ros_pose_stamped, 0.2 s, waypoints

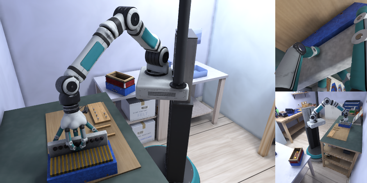R 358 579 944, -9 19 -98, -43 88 22, 20, tips 0 -18 145, 101 -33 140, 8 16 144, -7 16 145, -100 -33 140. Base. Camera 38 1203 1510, 10 -89 -44, -99 -11 -1
pose: {position: {x: 0.3578, y: 0.5790, z: 0.9439}, orientation: {x: 0.225, y: -0.968, z: -0.106, w: 0.024}}
gripper: {position: 0.0200}
thumb: {thumb_x: 0.0000, thumb_y: -0.0185, thumb_z: 0.1450}
index: {index_x: 0.1005, index_y: -0.0329, index_z: 0.1395}
middle: {middle_x: 0.0078, middle_y: 0.0162, middle_z: 0.1445}
ring: {ring_x: -0.0073, ring_y: 0.0159, ring_z: 0.1451}
little: {little_x: -0.1004, little_y: -0.0325, little_z: 0.1397}
base: {forward: 0.0000, left: 0.0000, turn_left: 0.000}

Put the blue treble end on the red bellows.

pose: {position: {x: 0.3595, y: 0.5783, z: 0.9553}, orientation: {x: 0.225, y: -0.968, z: -0.109, w: 0.025}}
gripper: {position: 0.0051}
thumb: {thumb_x: 0.0000, thumb_y: 0.0076, thumb_z: 0.1270}
index: {index_x: 0.0996, index_y: -0.0325, index_z: 0.1400}
middle: {middle_x: 0.0008, middle_y: -0.0057, middle_z: 0.1315}
ring: {ring_x: 0.0009, ring_y: -0.0069, ring_z: 0.1301}
little: {little_x: -0.1000, little_y: -0.0325, little_z: 0.1403}
base: {forward: 0.0000, left: 0.0001, turn_left: 0.000}
